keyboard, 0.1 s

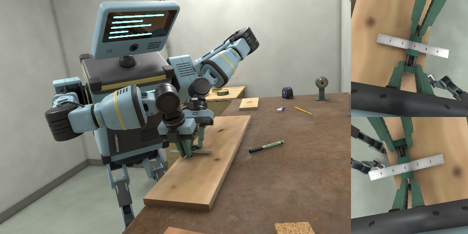R -13 332 843, 15 95 27, 91 -2 -42, 9. L 24 335 922, -20 87 -45, -91 0 41, 25. Camera 370, -3 24 97, 99 14 0

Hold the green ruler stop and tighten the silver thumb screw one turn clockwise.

R> d1 i2 j4 x9 L> x24
